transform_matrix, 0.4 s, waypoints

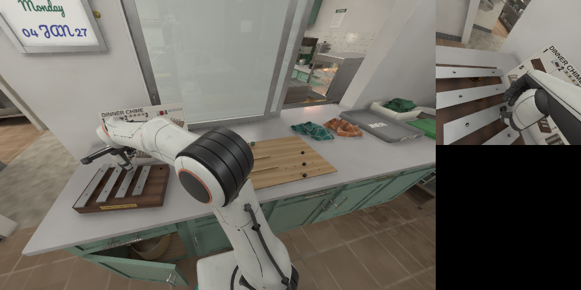R 581 462 1033, 2 -4 -100, 81 58 -1, 23, tips 21 44 176, 34 88 178, 9 89 178, -14 57 94, -30 55 85. Base. Camera 25 140 1563, 75 -17 -64, -21 -98 0
matrix: -0.582 0.813 0.021 0.581 0.812 0.582 -0.045 0.462 -0.049 -0.009 -0.999 1.033; gripper: 0.023; thumb: 0.021 0.044 0.176; index: 0.034 0.088 0.178; middle: 0.009 0.089 0.178; ring: -0.014 0.057 0.094; little: -0.030 0.055 0.085
base: 0.000 0.000 0.000

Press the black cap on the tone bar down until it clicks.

matrix: -0.582 0.813 0.021 0.581 0.812 0.582 -0.045 0.460 -0.049 -0.009 -0.999 1.033; gripper: 0.024; index: 0.034 0.089 0.178
